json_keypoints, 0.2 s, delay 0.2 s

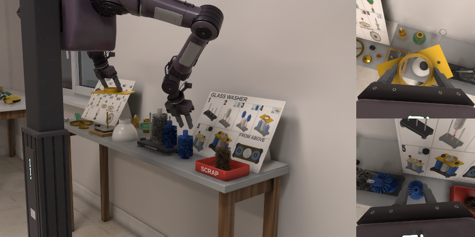R 442 -134 885, 48 11 -87, 24 -97 0, 38. L 387 367 1000, 48 8 -87, 17 -98 0, 93. Base. Camera -641 -1403 1221, 62 76 -18, 77 -63 1
{"right": {"points": [385.3, -147.8, 989.7, 435.6, -106.4, 884.9, 449.3, -162.2, 885.2]}, "left": {"points": [329.1, 357.4, 1105.2, 396.5, 311.7, 1000.5, 376.7, 423.0, 1000.2]}, "base": [0.0, 0.0, 0.000]}

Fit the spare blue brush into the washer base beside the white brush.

{"right": {"points": [382.4, -147.2, 964.1, 432.7, -105.9, 859.2, 446.4, -161.8, 859.6]}, "left": {"points": [328.9, 357.3, 1105.5, 395.0, 319.0, 1000.9, 377.9, 415.5, 1000.6]}}
